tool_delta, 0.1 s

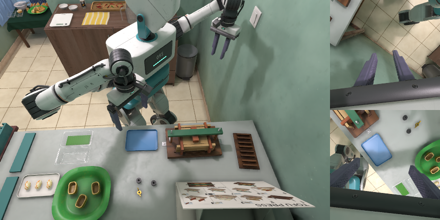R -116 601 416, 0 100 0, -64 0 -77, 128. L 286 601 809, 0 100 0, -76 0 65, 41. Base. Camera 1712, 2 80 59, 100 -2 0

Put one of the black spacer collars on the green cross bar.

R506507514500500500460 L500500500500500500500 B500500500
